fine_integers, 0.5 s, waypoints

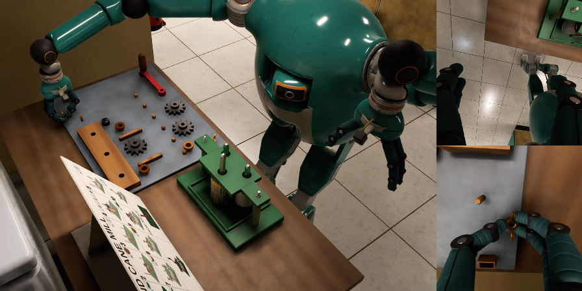R 578 -504 28, 0 0 -100, 100 -7 0, 8, tips 0 -11 144, 12 14 145, -12 13 146. L 323 332 306, 0 0 -100, 0 -100 0, 126, tips 0 75 145, 12 -74 147, -12 -74 147. Base. Camera 926 521 928, -49 -48 -73, -72 70 2
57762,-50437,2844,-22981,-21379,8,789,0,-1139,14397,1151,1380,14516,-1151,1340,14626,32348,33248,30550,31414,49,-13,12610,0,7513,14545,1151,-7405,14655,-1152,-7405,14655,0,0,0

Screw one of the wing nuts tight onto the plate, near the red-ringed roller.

57252,-47467,9613,-21572,-22814,-77,0,0,-450,14203,1152,993,14424,-1151,348,14246,32344,33249,30562,31414,49,-8,12610,0,7513,14545,1151,-7405,14655,-1152,-7405,14655,3,0,0
